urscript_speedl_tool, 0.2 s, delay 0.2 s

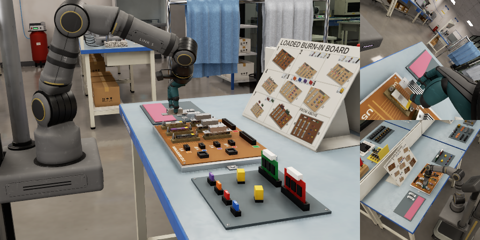R -25 313 1283, 0 100 0, -24 0 97, 18, tips 13 25 104, 18 55 105, 3 55 105. Base. Camera 1185, -1 26 96, 100 3 0

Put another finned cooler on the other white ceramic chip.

speedl(in_tool([0.002, 0.001, -0.002, 0.00, 0.00, 0.00]), a=5)
rq_move(246)
set_thumb([0.000, 0.000, 0.000])
set_index([0.000, 0.000, 0.000])
set_middle([0.000, 0.000, 0.000])
set_base([0.000, 0.000, 0.00])
